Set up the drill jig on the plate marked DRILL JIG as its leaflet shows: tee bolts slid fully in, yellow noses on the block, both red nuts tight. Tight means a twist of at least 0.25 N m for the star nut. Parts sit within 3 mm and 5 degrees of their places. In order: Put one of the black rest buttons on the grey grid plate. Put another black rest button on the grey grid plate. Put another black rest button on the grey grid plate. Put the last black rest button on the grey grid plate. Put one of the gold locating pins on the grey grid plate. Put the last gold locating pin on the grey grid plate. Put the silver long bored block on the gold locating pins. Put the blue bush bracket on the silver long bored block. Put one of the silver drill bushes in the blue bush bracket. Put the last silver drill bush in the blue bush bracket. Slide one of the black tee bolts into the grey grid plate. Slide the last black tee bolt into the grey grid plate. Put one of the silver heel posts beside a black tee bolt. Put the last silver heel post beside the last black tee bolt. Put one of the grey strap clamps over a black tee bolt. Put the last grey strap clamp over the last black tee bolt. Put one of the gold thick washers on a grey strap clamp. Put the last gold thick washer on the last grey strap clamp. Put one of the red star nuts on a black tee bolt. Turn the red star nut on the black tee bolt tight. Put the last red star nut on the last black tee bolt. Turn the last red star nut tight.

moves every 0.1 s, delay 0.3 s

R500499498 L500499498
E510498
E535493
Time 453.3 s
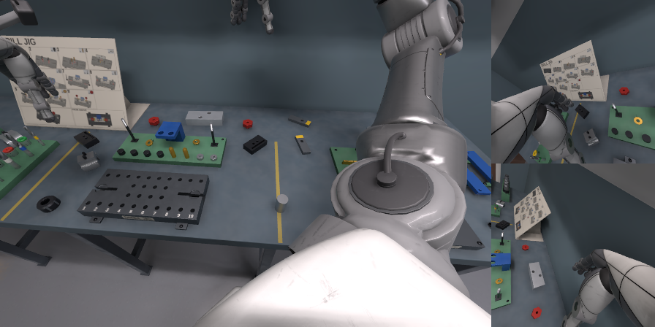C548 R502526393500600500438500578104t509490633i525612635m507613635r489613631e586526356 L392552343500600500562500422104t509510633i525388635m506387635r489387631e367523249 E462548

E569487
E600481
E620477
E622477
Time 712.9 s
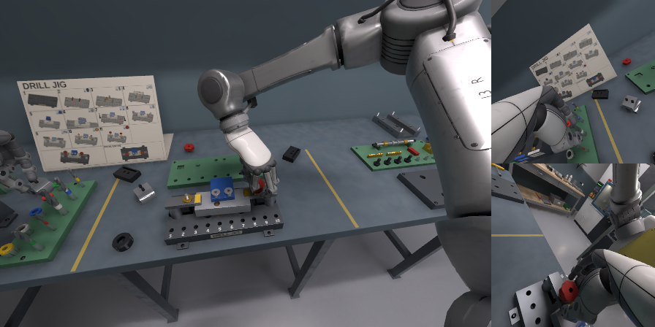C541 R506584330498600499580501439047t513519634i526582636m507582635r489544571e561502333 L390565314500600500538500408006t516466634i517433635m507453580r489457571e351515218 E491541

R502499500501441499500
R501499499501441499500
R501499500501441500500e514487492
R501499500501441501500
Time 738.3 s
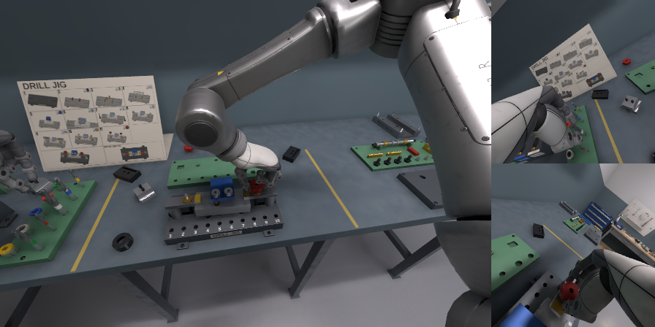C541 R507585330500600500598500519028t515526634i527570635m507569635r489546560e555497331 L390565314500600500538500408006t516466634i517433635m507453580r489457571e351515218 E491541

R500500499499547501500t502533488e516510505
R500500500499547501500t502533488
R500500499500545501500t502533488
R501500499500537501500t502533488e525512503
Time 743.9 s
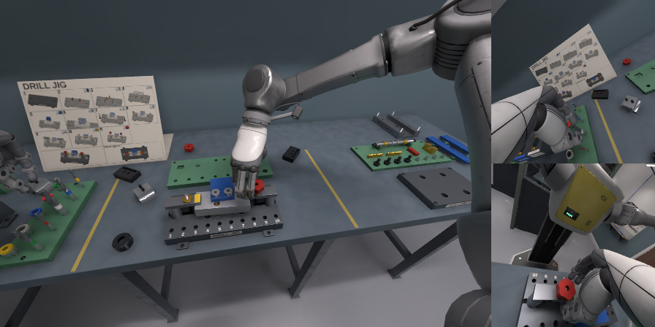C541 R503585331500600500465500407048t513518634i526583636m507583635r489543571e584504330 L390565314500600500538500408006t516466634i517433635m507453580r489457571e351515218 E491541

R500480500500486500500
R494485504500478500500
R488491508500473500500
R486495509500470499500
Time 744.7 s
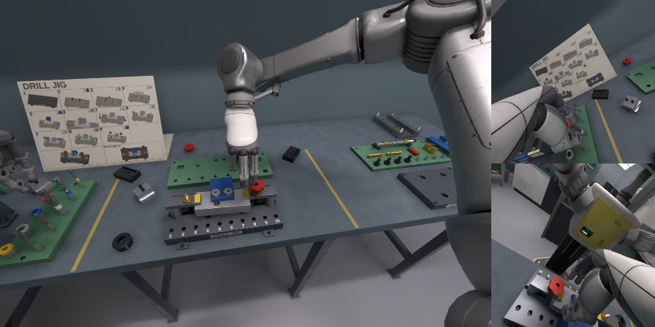C541 R499575334499600499514500401048t513519634i526583636m507583635r489543571e568502333 L390565314500600500538500408006t516466634i517433635m507453580r489457571e351515218 E491541

R486500509500470500500
R485500509501470499500
R485499509501470499500e464499497
R485499509501470500500e464493493
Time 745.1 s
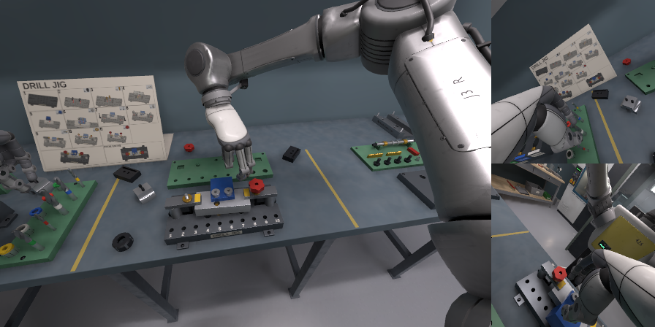C541 R493575338499600499555500416048t513519634i526583636m507583635r489543571e553504334 L390565314500600500538500408006t516466634i517433635m507453580r489457571e351515218 E491541

R486500508501470500500e464484486
R486500508501470500500e465482484
R486499509501470500500e470487486
R486499510501470500500e473487485
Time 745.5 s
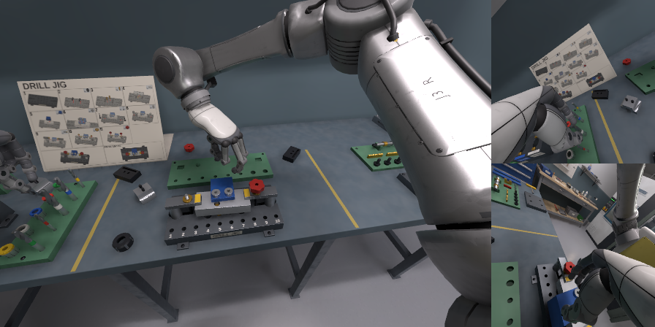C541 R487575342499600499582500443048t513519634i526583636m507583635r489543571e543503333 L390565314500600500538500408006t516466634i517433635m507453580r489457571e351515218 E491541

R486500510501470500500e477489486
R486499509501470500500e482492489
R486499509501470500500
R486499509501470501500
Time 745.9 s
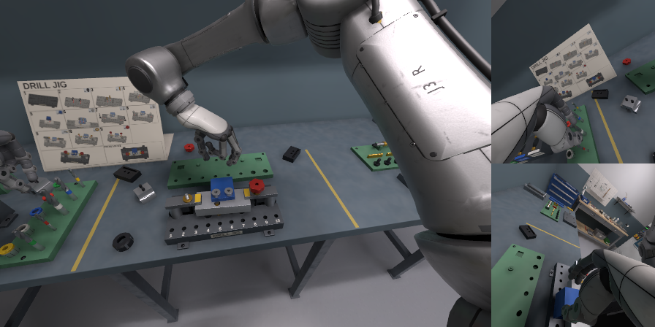C541 R481575346500600499599500483048t513519634i526583636m507583635r489543571e531496327 L390565314500600500538500408006t516466634i517433635m507453580r489457571e351515218 E491541

R486499509501470501500
R486499509501470501500
R486499509501470501500
R486500509501470501500
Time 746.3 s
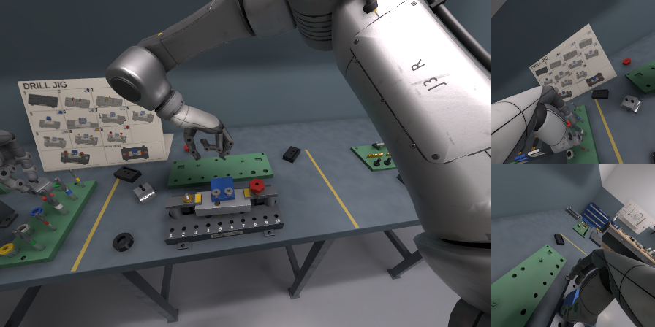C541 R474575350500600499596500526048t513519634i526583636m507583635r489543571e526493323 L390565314500600500538500408006t516466634i517433635m507453580r489457571e351515218 E491541

R486500509501470500500
R486500510501470500500
R486499510501470501500
R487500510501470501500
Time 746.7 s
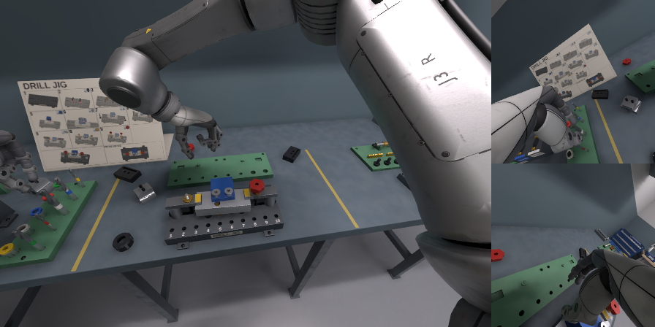C541 R468575355500600499576500565048t513519634i526583636m507583635r489543571e526492322 L390565314500600500538500408006t516466634i517433635m507453580r489457571e351515218 E491541

R488500511500470501500
R484501516500474501500
R478502525500482502500
R473505535501490502500
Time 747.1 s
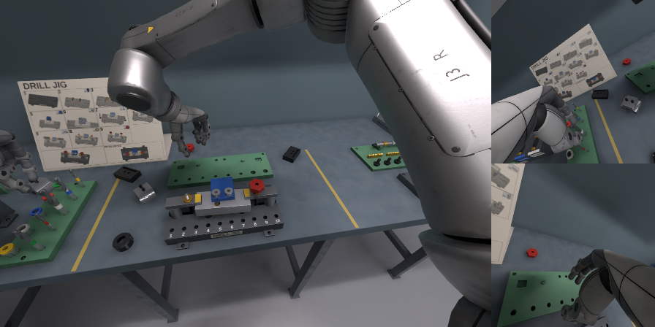C541 R461575360501600500536500593048t513519634i526583636m507583635r489543571e531491324 L390565314500600500538500408006t516466634i517433635m507453580r489457571e351515218 E491541

R474508544
R480513549
R487517552
R493524549501500501500
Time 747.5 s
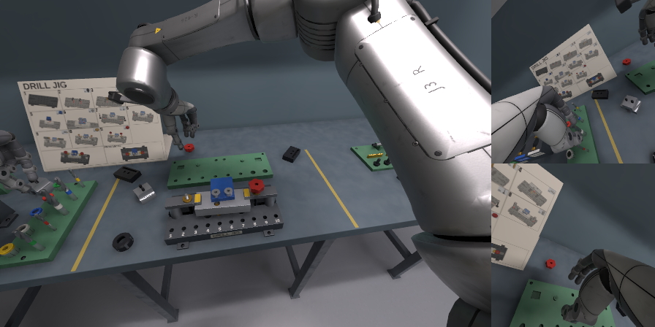C541 R450577374501600500519500598048t513519634i526583636m507583635r489543571e526500327 L390565314500600500538500408006t516466634i517433635m507453580r489457571e351515218 E491541

R495533544
R496538535
R498535523
R499526512
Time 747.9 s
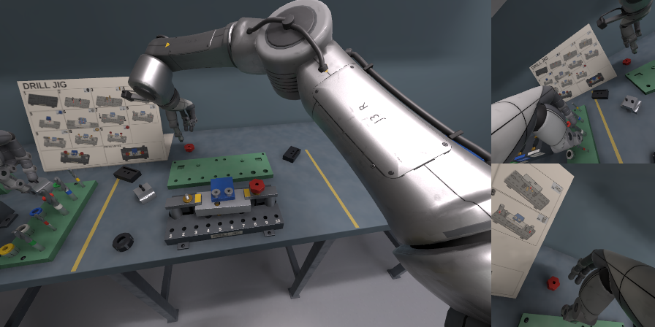C541 R445587394501600499519501598048t513519634i526583636m507583635r489543571e517517331 L390565314500600500538500408006t516466634i517433635m507453580r489457571e351515218 E491541

R501513505
hold
R502499499
hold
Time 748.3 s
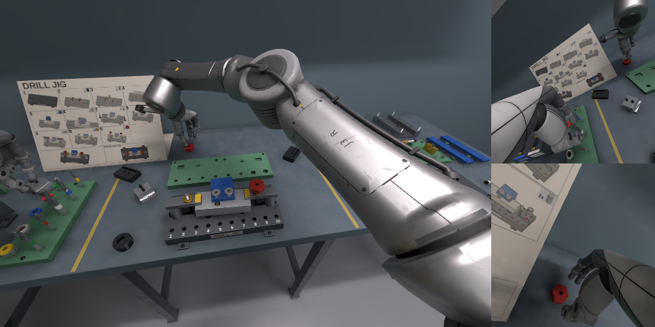C541 R444598401500600500519500598048t513519634i526583636m507583635r489543571e513528331 L390565314500600500538500408006t516466634i517433635m507453580r489457571e352515218 E491541

hold
hold
R502499499
hold
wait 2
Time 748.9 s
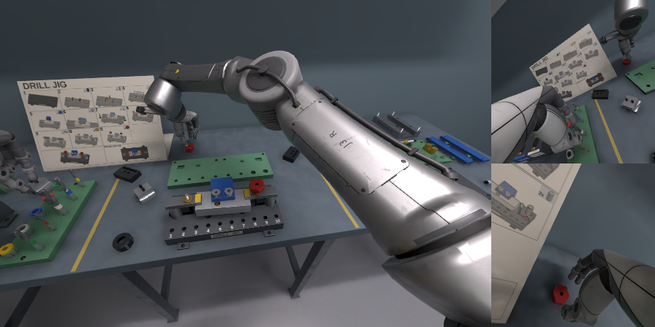C541 R445598401500600500519500598048t513519634i526583636m507583635r489543571e513528332 L390565314500600500538500408006t516466634i517433635m507453580r489457571e351515218 E491541

R499509501
R497518502
R497521501500499500500
R499516499
R502508499
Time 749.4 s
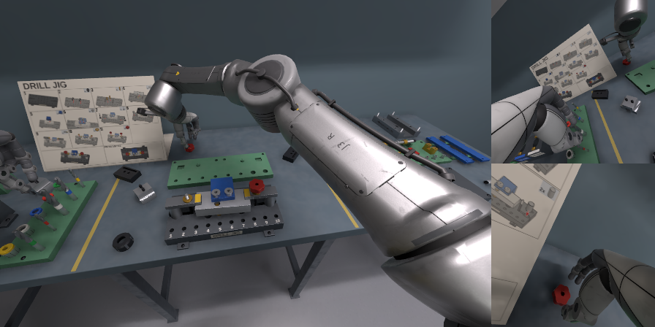C541 R444602402500600500519500598048t513519634i526583636m507583635r489543571e512531331 L390565314500600500538500408006t516466634i517433635m507453580r489457571e351515218 E491541

hold
R501499499
Rt500501500i500497499m500499500
R501499498t501505500i500494499m500495500
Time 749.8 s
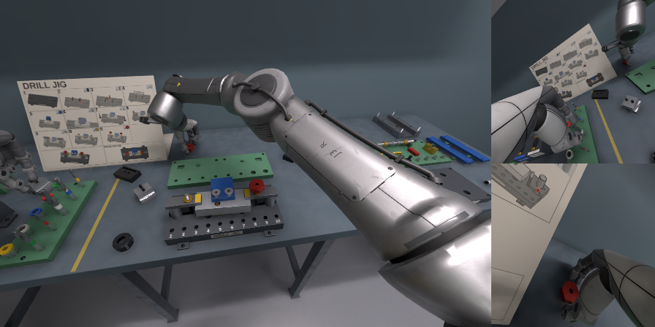C541 R443607402500600500519500598048t513519634i526583636m507583635r489543571e511534331 L390565314500600500538500408006t516466634i517433635m507453580r489457571e351515218 E491541

Ri500495500
Ri500496500m500496500
Rt501503500i500496500m500496500
Rt500503500i500495500m500496500
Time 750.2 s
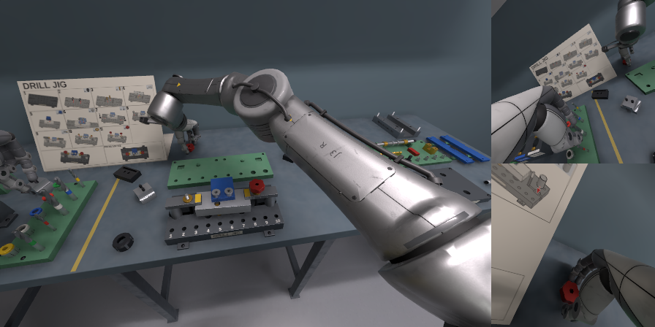C541 R443607402500600500519500598042t514521634i526579635m507580635r489543571e511534331 L390565314500600500538500408006t516466634i517433635m507453580r489457571e351515218 E491541

Rt500503500m500496500
Rt501503500i500496500m500496500
Rt500499500i499500500m500496500
Rm500496500
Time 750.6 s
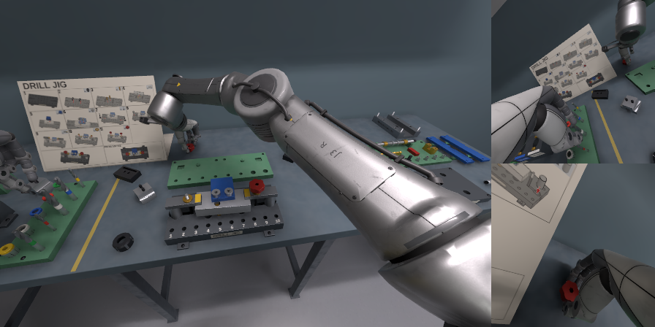C541 R443607402500600500519500598033t514525634i526574635m507574635r489543571e511534331 L390565314500600500538500408006t516466634i517433635m507453580r489457571e351515218 E491541

Rm500495500
Rt500504500i500498500m500499500
Rt501509499i500496499m500499499r500500498
Rt501508499r500500497
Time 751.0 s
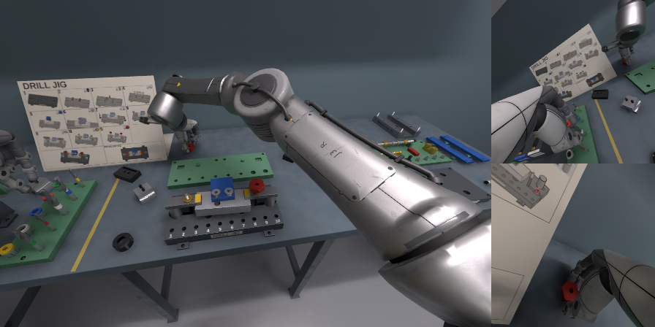C541 R443607402500600500519500598033t514524634i525573635m507571635r489543571e511534331 L390565314500600500538500408006t516466634i517433635m507453580r489457571e351515218 E491541

Rt500507499m500498499r500500497
Rt500507498i499496499m500496498r500500497
Rt500509498i499495499r500500497
Rt500509498r500500497
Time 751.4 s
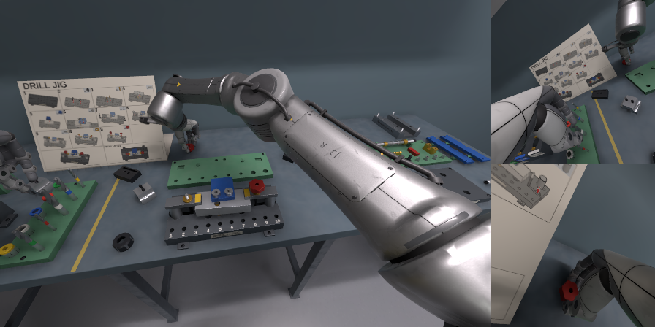C541 R443607402500600500519500598030t515526634i526573635m507571635r489543569e511534331 L390565314500600500538500408006t516466634i517433635m507453580r489457571e351515218 E491541

Rt500509498i500494499m500496499r500501497
Rt500510498r500501497
R501494499t500510498r500501497
R501488499500499500500t500510498m500495499r500501497
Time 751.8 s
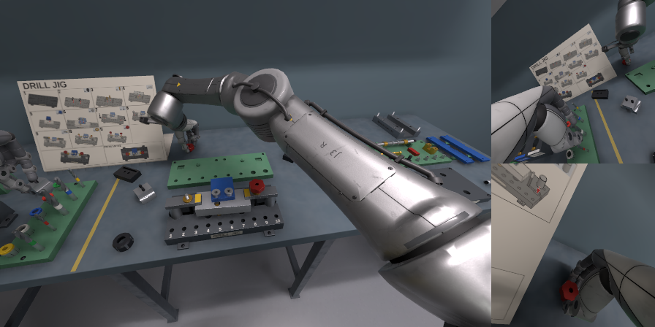C541 R443607402500600500519500598029t515526634i525572635m507570634r489544565e511534331 L390565314500600500538500408006t516466634i517433635m507453580r489457571e351515218 E491541

R502475496500494500500t500510498
R504464492500488501500t500510498r500501498
R507457483500482501500t500511498i499494499r500501499
R509457473499478500500t500513498i499493499m500495498
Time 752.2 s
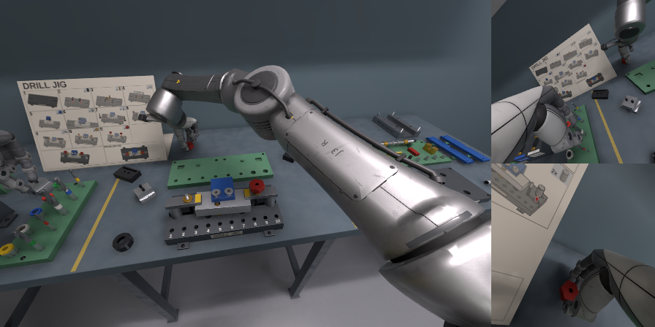C541 R443604402500600500517500599029t515526634i526572635m507570635r489545561e511533331 L390565314500600500538500408006t516466634i517433635m507453580r489457571e352515218 E491541

R511465462499476500500t501514497i499493498m500494498r500501500
R512476453499476500500t501515497i499491498m499493498
R514485448499476500500t501515497
R514490447499476500500t501515497e538480499
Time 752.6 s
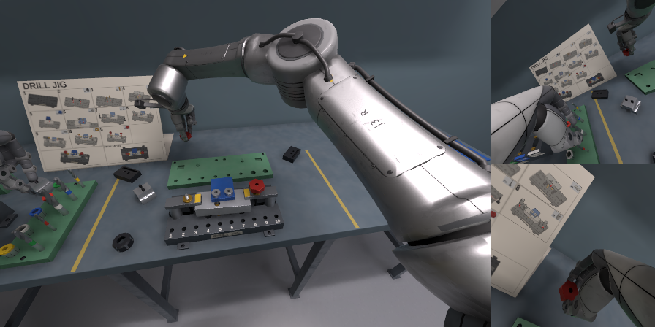C541 R446586392500600501485499599028t515526634i526572636m507570635r489546560e529513334 L390565314500600500538500408006t516466634i517433635m507453580r489457571e351515218 E491541

R514493446499476500500t501515496e535484498
R515495446498476500500t501515496e533490499
R515494446498476499500t501515496
R515494446499476499500t501515496
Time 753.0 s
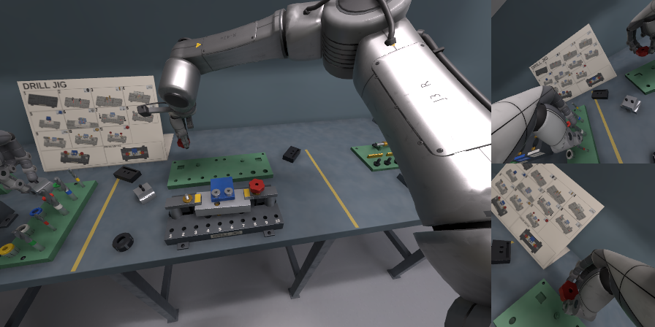C541 R451581370499600501452499588028t515526634i526571636m506569635r489547560e546503333 L390565314500600500538500408006t516466634i517433635m507453580r489457571e351515218 E491541

R514494446499476500500t501515497
R514494446498476500500t501515497
R515495447498476499500t501515497
R514496449499477500500t501515496i498491497e520504500
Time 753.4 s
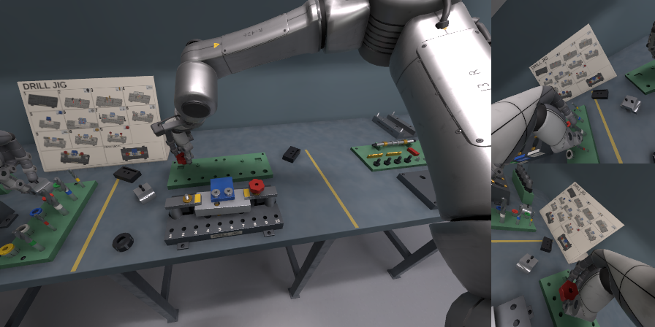C541 R456580351500600501428499570028t515527634i526572636m506569635r489547560e556500332 L390565314500600500538500408006t516466634i517433635m507453580r489457571e351515218 E491541

R511499458499482500500t501515496e513503500
R508502469498489500500t501515496e506503501
R505502484498495499500t501515497
R503501494499498500500t501515497
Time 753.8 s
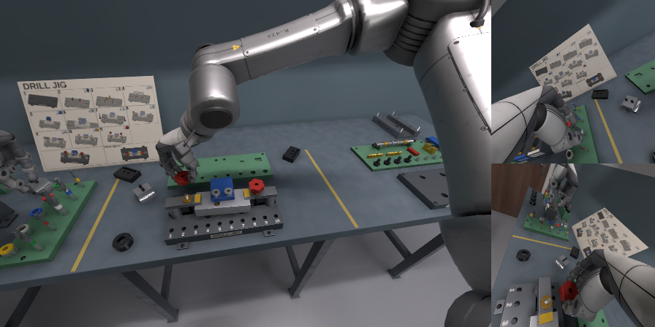C541 R462578328500600501408499540028t515526634i526571635m506569635r489547560e566500332 L390565314500600500538500408006t516466634i517433635m507453580r489457571e351515218 E491541

Rt501515497
R501499499t501516497
R501499499t501516497
R501501500t500516496
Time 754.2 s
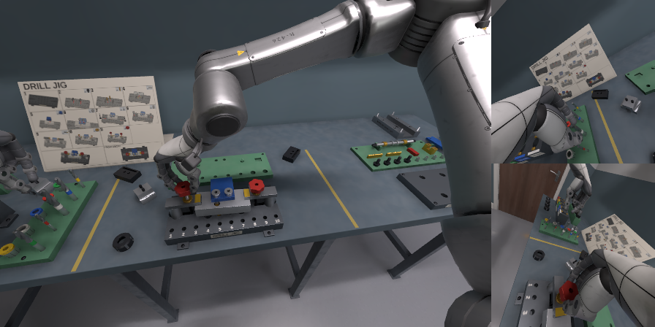C541 R463579324500600500407500536028t515526634i526571635m506569635r489547560e568500332 L390565315500600500538500408006t516466634i517433635m507453580r489457571e351515218 E491541

R501504501t500516496
R501505500t500516496
R501505499t500515496
R501504499t500515496
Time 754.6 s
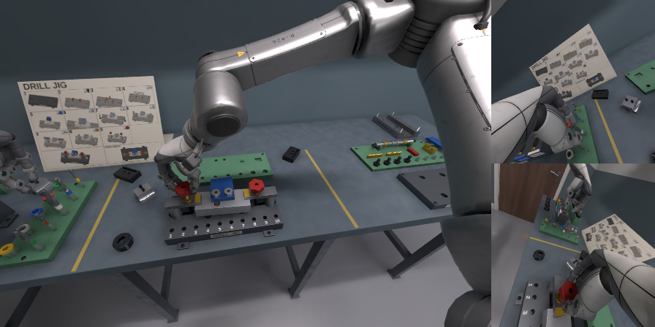C541 R463580324500600500407500536028t515526634i526571635m506569635r489547560e567501332 L390565314500600500538500408006t516466634i517433635m507453580r489457571e351515218 E491541

R501505499t500515496
R501505499t500515497m501494498
R501505499t500515497
Rt500515497
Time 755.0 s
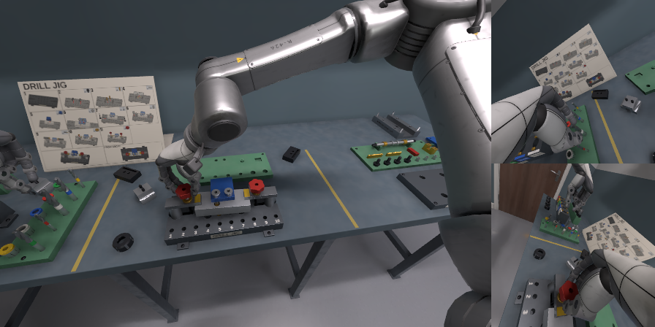C541 R463582324500600500407500536028t515526634i526571635m506569635r489547560e567502333 L390565314500600500538500408006t516466634i517433635m507453580r489457571e351515218 E491541

Rt500516496i499492498
Rt500516496
R501500499t500516496
R501500499500501500500t500516496
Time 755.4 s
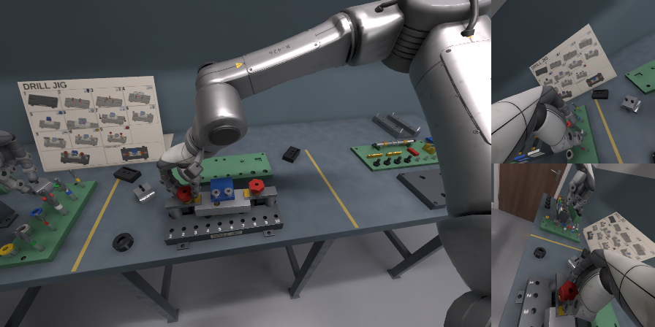C541 R463583324500600500407500536028t515526634i526571635m507569635r489547560e566503333 L390565314500600500538500408006t516466634i517433635m507453580r489457571e351515218 E491541

R502500498500510500500t500515497
R502500497500522499500t500515497
R502500497501536499500t500515496
R501500498501549499500t500516496
R501500499501556500500t500516496e442477483
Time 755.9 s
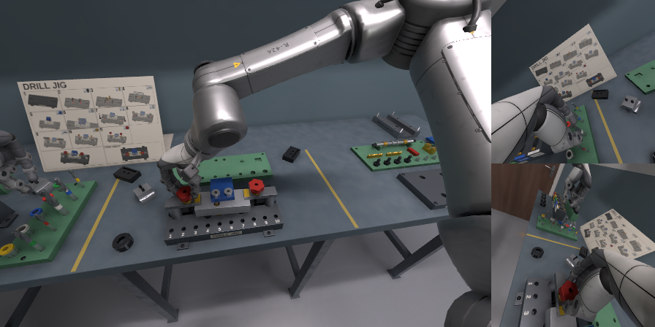C541 R463584324500600499411500545028t515526634i526571635m507569635r489547560e565501332 L390565314500600500538500408006t516466634i517433635m507453580r489457571e351515218 E491541

R501500499501559500500t500516496
R501500498501559499500t500516496
R502500498501560498500t500516496e442499484
R502500498500560499500t500516496
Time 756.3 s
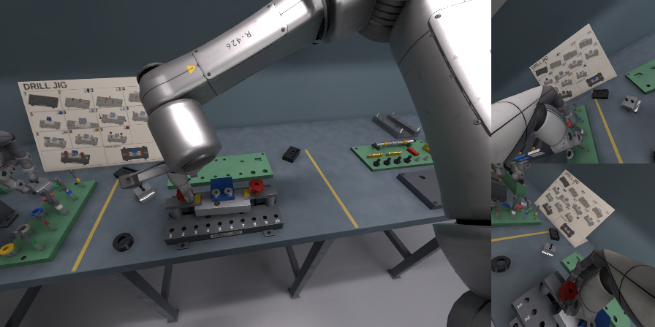C541 R463583324499600499472501596028t515526634i526571635m507569635r489547560e543490326 L390565315500600500538500408006t516466634i517433635m507453580r489457571e351515218 E491541

R501500498500560499500t500516496
R501500498500559499500t500516496e464516495
R501500498500559499500t500516496
R500500498500559499500t500516496
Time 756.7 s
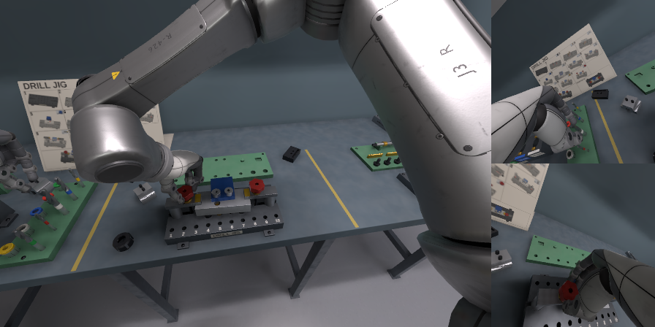C541 R464583324499600499555501584028t515526634i526571635m507569635r489547560e523491321 L390565315500600500538500408006t516466634i517433635m507453580r489457571e351515219 E491541

R500500499500559500500t500516496
R501500499500560500500t500516496e497522511
R501500499500560500500t501516496
R500500499499560500500t501516496
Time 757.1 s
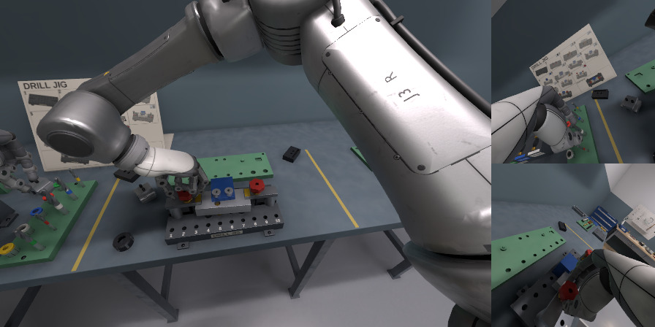C541 R464583323500600500599500513028t515526634i526571635m507569635r489547560e515499322 L390565315500600500538500408006t516466634i517433635m507453580r489457571e352515219 E491541

R501500500499559501500t501516496e523514518
R501500501500560501500t501515496
R501499500500560501500t501515496
R501500500499559501500t501516497e544498513
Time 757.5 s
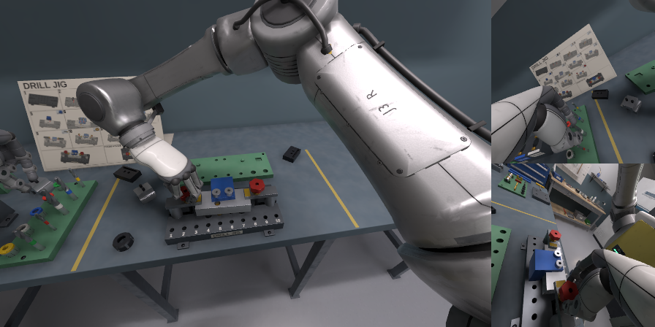C541 R463583323500600500574500433028t515526634i526571635m507569635r489547560e521506328 L391565315500600500538500408006t516466634i517433635m507453580r489457571e352515218 E491541

R501500500499560501500t501516497
R501499500500560501500t501516497
R502500500500559501500t501514497i499493498m499495498
R502500500499551502500t500507499i499497499m500498499
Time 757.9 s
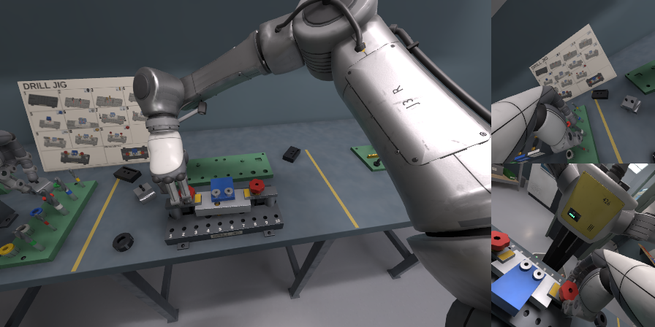C541 R463584323501600501508501400028t515526634i526571635m507569635r489547560e533505332 L390565314500600500538500408006t516466634i517433635m507453580r489457571e351515218 E491541

R502499500499539502500t500500499i500501500m500501500
R501500500500524502500t500499500
R501500499500510501500i500501500m500501500
Rt500499500i500501500m500501500
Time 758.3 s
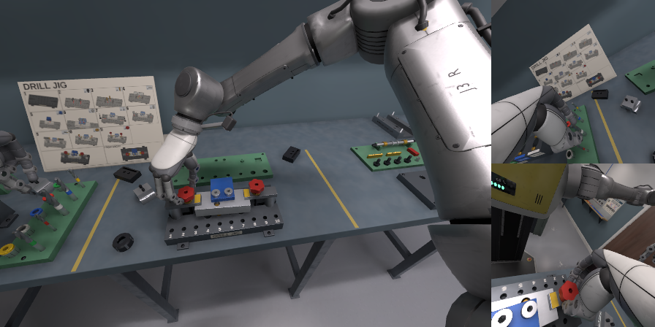C541 R463584323501600500435501424029t514525634i526571635m507569635r489547560e552499332 L390565314500600500538500408006t516466634i517433635m507453580r489457571e351515218 E491541

Rt500499500i500502500m500502500
Rt499496500i500506500m500506500r500499502
Rt499493500i500509500m500511500r500498505
Rt499495500r500497507
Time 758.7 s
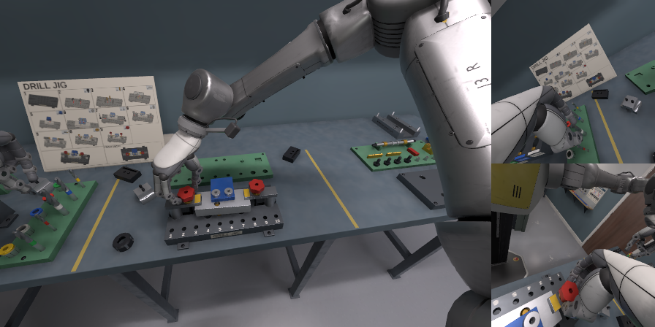C541 R463584323500600500425500434033t514523634i526573635m507571635r489547560e556497331 L390565314500600500538500408006t516466634i517433635m507453580r489457571e351515218 E491541

R501499499500493500500t500499500r500498507
R501498500500481501500r500499506e487508504
R501498500500466501500
R501499499500452500500
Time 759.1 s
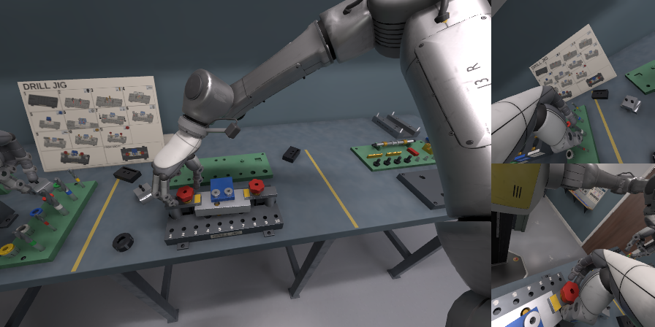C541 R463584323500600500428500431048t513518634i526582635m507582635r489544567e556497331 L390565314500600500538500408006t516466634i517433635m507453580r489457571e351515218 E491541

R501500499500444500500r500500501
R500500499500441500500
R501499498501441499500e446512493
R501499498501441499500
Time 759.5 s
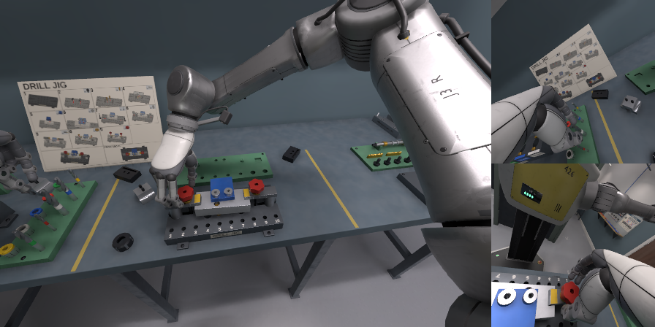C541 R463583323499600500483500401047t513519634i526582635m507582635r489543571e543504333 L390565314500600500538500408006t516466634i517433635m507453580r489457571e351515218 E491541

R502499498501442499500e453500484
R502499498501442499500
R502499499501441499500
R501499499501441499500
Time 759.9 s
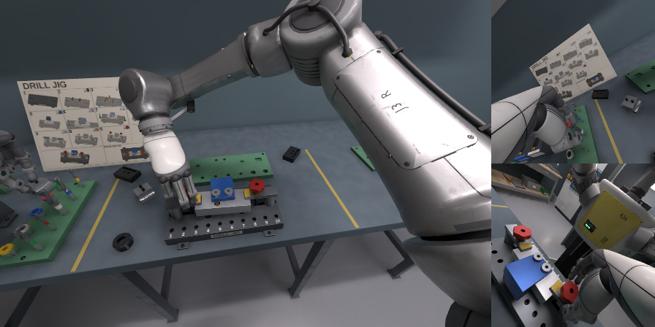C541 R463583323498600499555500417047t513519634i526582635m507582635r489543571e528507331 L390565314500600500538500408006t516466634i517433635m507453580r489457571e351515218 E491541

R501499500502441499500e484483483
R502499499502441499500
R502498499501442500500
R502498500501442500500e510479492
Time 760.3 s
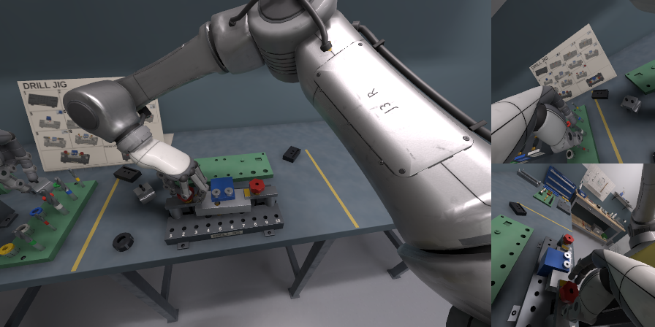C541 R464584323499600498600501498047t513519634i526582635m507582635r489543571e515502323 L390565314500600500538500408006t516466634i517433635m507453580r489457571e352515218 E491541

R501499501501441500500
R501499500501441500500
R501498499501441501500
R501498499500442501500e542491509
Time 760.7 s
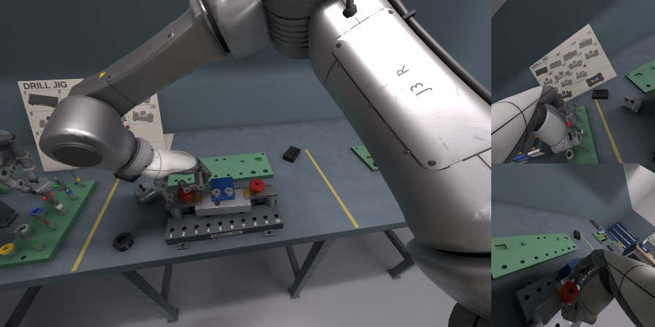C541 R464584324501600499567500574048t513519634i526582635m507582635r489543571e520493320 L391565315500600500538500408006t516466634i517433635m507453580r489457571e351515219 E491541

R501499500500441501500
R501499499500441501500
R501499499500441501500e560513517
R501499499500442501500t500501500
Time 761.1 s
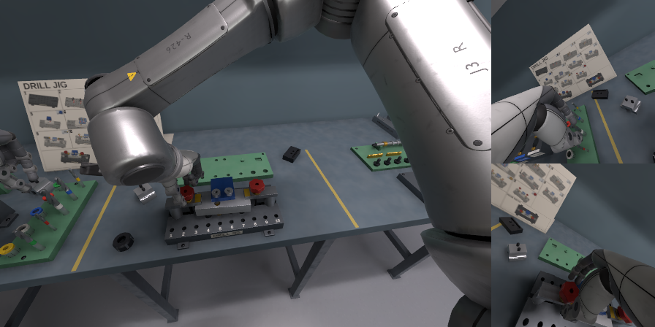C541 R464584324501600499499501600048t513519634i526582635m507582635r489543571e532490323 L390565315500600500538500408006t516466634i517433635m507453580r489457571e351515218 E491541

R501498499500449502500t501505500i500496500m500496500
R501498499499460502500t501506500i500495500m500495500
R500499500499475502500i500495500m500495500
R500499500499489502500t501505500i500495500m500495500
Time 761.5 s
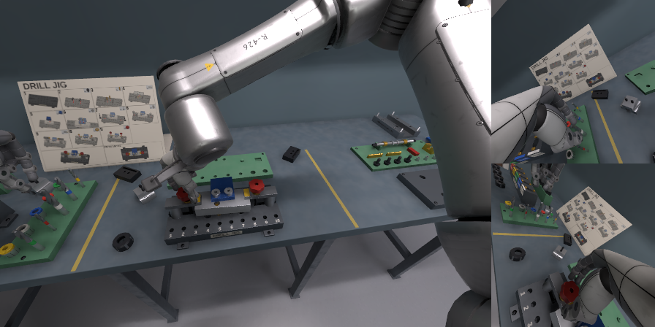C541 R463584324502600501419501559046t514520634i526582635m507582635r489543571e559496330 L390565315500600500538500408006t516466634i517433635m507453580r489457571e351515218 E491541

Rt501505500i500495500m500495500
Rt500500499i500495500m500495500
Rt500499500i499500500m500495500
Rt500503500i499499500m499500500
